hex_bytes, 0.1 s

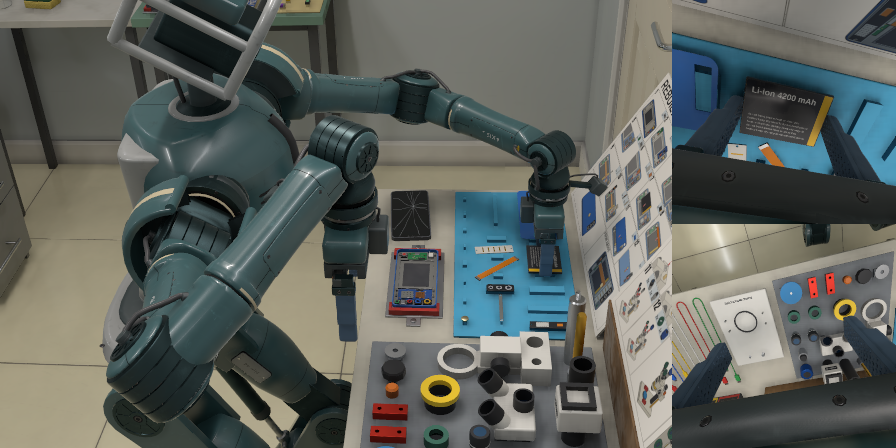R -24 734 896, 0 100 0, 11 0 99, 110. L 305 1035 1360, 0 100 0, -11 0 -99, 77. Base. Camera 1061, -3 57 82, 100 6 0

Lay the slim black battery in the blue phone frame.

8008008008008008000008008007D0800800800522800800800
